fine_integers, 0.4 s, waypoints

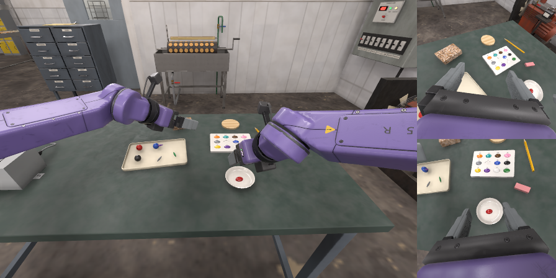R 512 -90 110, 61 17 -77, 27 -96 0, 70. L 647 100 152, 66 -52 -55, -62 -78 0, 94. Base. Camera 138 2 436, 82 2 -57, 2 -100 0
51241,-9044,11008,-28501,-3893,-10154,7003,64732,9994,15207,23764,-8260,12884,9400,0,0,0

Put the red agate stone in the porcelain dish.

50661,-9255,12697,-28531,-3852,-10103,7003,64766,10021,15181,23769,-8257,12881,9400,2,0,-4
